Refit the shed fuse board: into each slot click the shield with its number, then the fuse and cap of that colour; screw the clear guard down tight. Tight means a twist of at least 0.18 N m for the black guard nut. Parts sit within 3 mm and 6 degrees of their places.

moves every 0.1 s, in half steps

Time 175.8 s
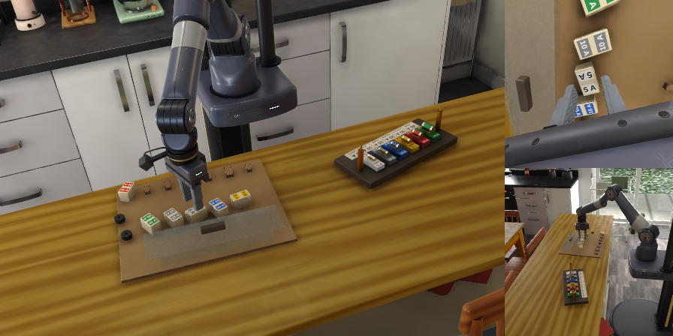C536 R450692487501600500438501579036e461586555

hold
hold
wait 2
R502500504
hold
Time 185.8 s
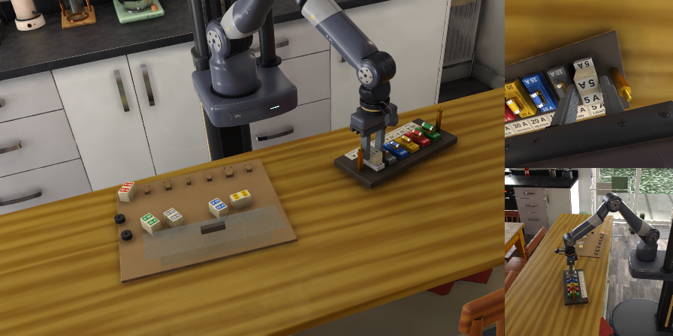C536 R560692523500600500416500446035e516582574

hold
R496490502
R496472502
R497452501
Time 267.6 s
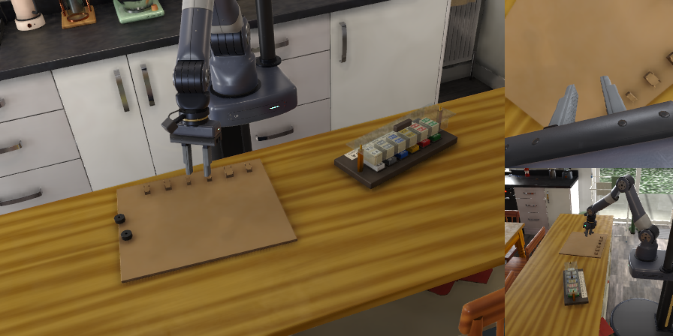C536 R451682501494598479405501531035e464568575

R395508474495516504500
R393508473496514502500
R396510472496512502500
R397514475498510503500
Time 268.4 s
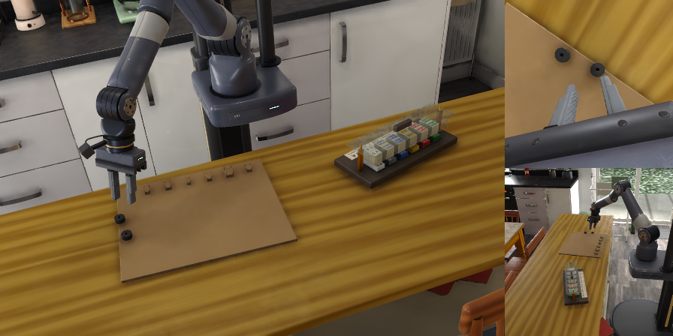C536 R407689489489597477410500544035e443582564

R473526494
R489520498
hold
hold
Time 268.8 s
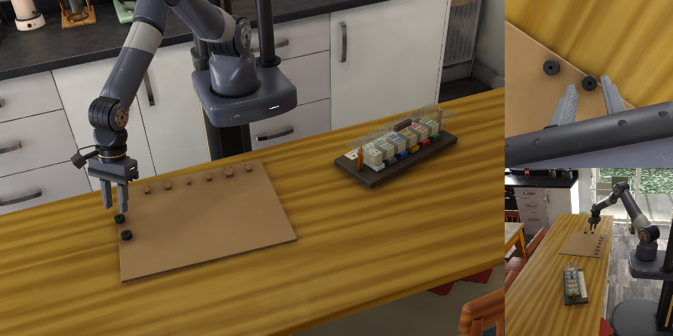C536 R403693488488597477410500545035e440586562

hold
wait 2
R503498502
hold
hold
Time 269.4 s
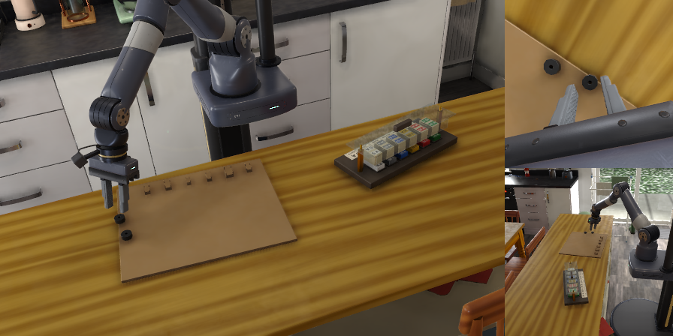C536 R404693488488597477411500545035e440585562

R502500501
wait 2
R501510503
R502524501
R502528501
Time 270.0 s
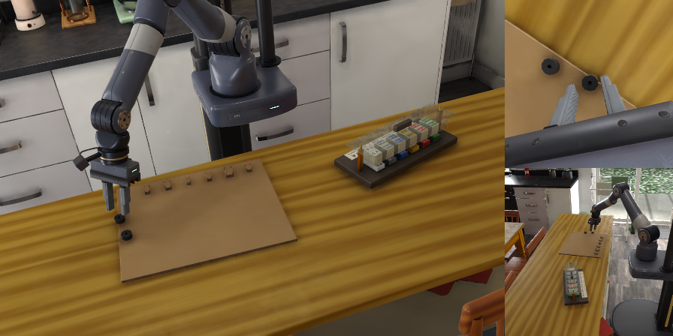C536 R404696488488597477411500545035e440587561

R502526501
R501520503
R501514503
R501506503
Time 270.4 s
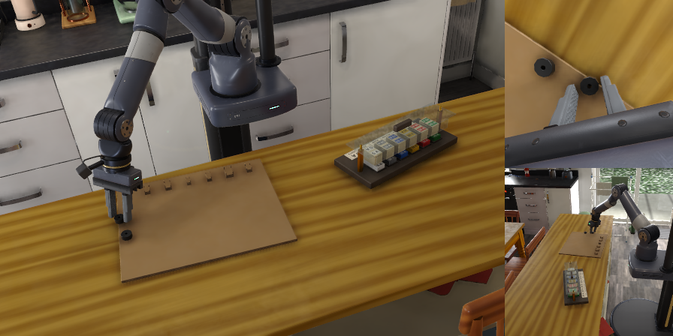C536 R404701488488597477411500545035e439589559

R500502500
R500500500
R502498501500500500465
R501498503
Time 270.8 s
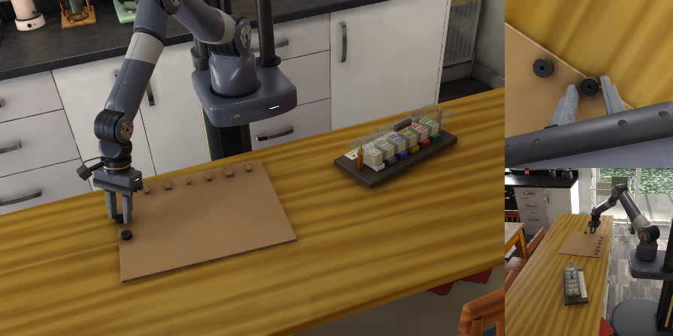C536 R404701488488597477411500545030e439590559

hold
hold
hold
hold
R502482501
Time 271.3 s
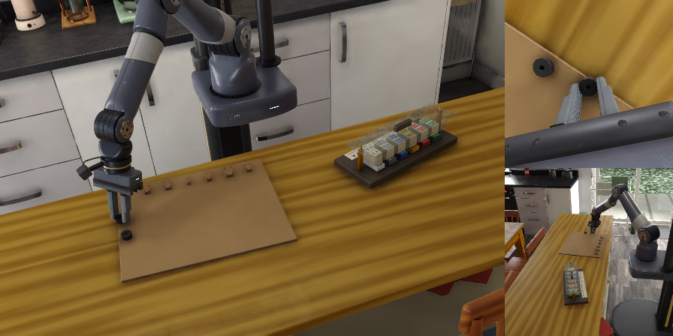C536 R404701488488597477411500545024e439589559

R509464504
R535456509500498500500
R563458513500496500500
R586462515500492500500
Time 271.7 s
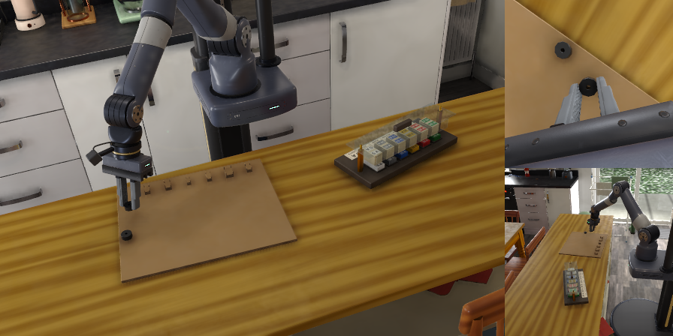C536 R414692490489597477410500543024e444583563

R598468519500488500500
R606474521501486498500
R606476521501482498500
R606478521500476500500
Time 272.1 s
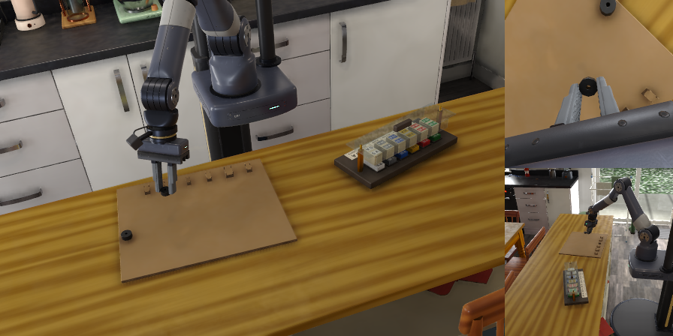C536 R437686495492597475405500531024e456574568

R606480521498474499500
R606480521499472497500
R607480520501470498500
R608482521500466500500
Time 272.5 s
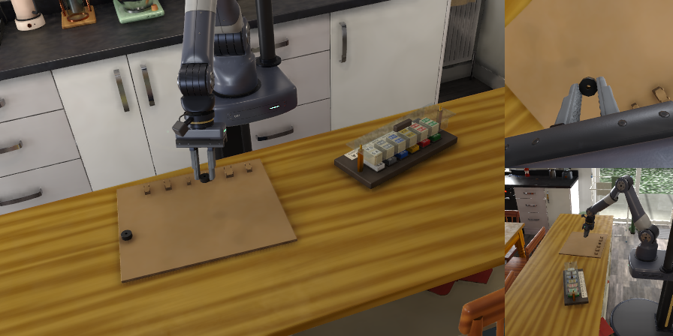C536 R461682499497597474400500509024e466568574

R606482521500466500500
R606480521501466498500
R607480523501466498500
R607482523500466500500
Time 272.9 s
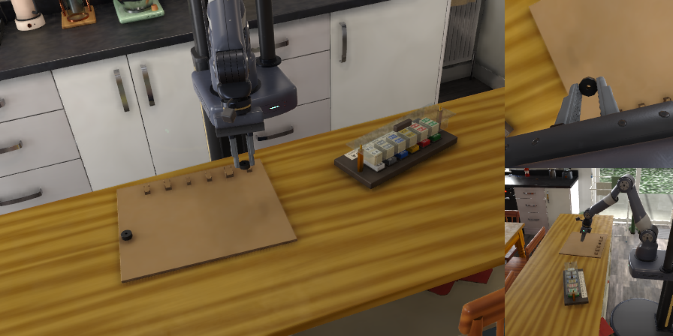C536 R484678504504597474401500483024e475565580

R604482523500466500500
R604482523501468498500
R604480520501470498500
R606480521501472498500
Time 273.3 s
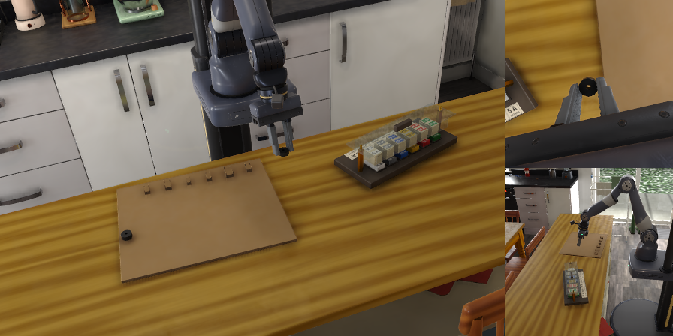C536 R508674509510597477409500460024e482564584

R604482523499474497500
R606484521498478499500
R604484523500482500500
R606486521501486498500
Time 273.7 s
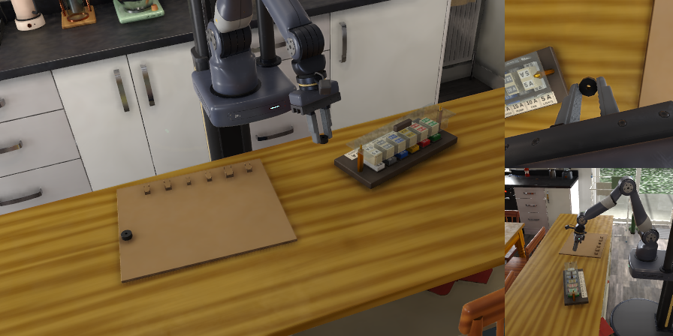C536 R531671514513597478416499446024e491564586

R601492521501490498500
R592500520501492498500
R576506516
R550516511
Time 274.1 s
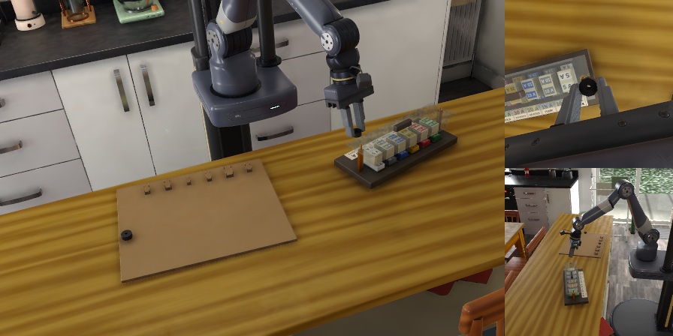C536 R550672517515597480419500442024e499567585

R526522508498500499500
R508516503
R502508501
hold
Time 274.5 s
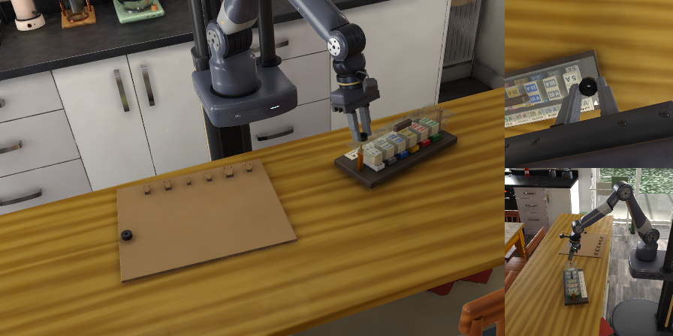C536 R553675518515597479419500442024e502569584

R497500501
hold
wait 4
R494498501
hold
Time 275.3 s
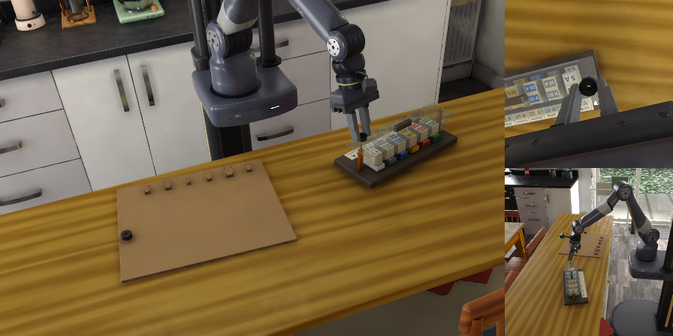C536 R552675518515597479419500442024e502569584

hold
hold
R497506501
R497512501
R497514501
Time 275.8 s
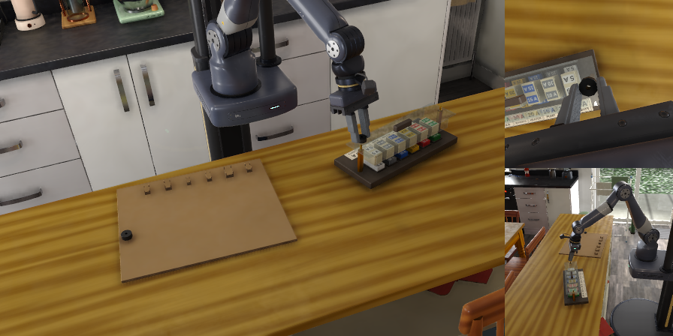C536 R552677518515597479419500442024e502569583

R499512502
R499510502
R499510502
R497510501
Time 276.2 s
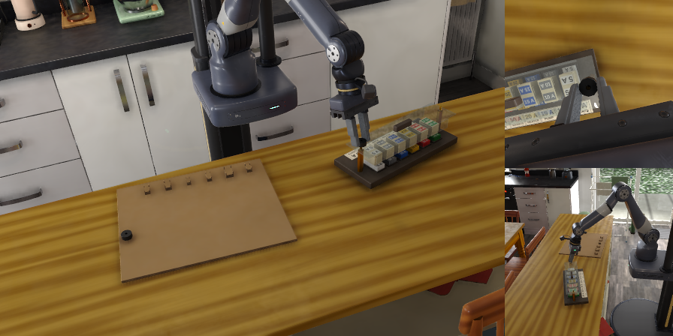C536 R552679518515597479419500442024e503570582

R497508501
hold
hold
R499502502500500500510
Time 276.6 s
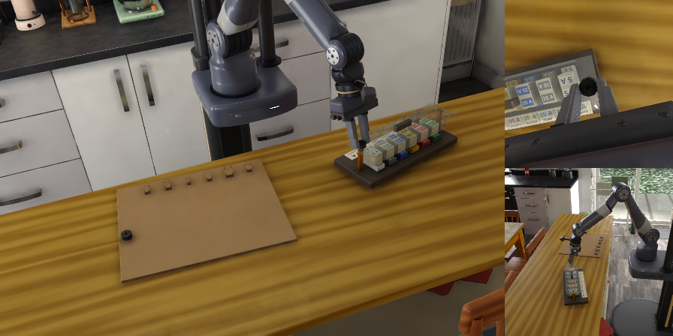C536 R552680518515597479419500442024e503570582

R499502502500500500507
hold
hold
R497496501505500503500
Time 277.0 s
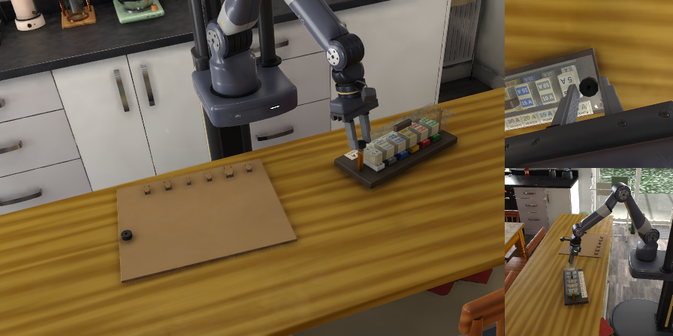C536 R552681518515597479419500442031e504570582

R497496501512500508500
R497498501517502511500
R497498501517502514500
R496498502519500515500
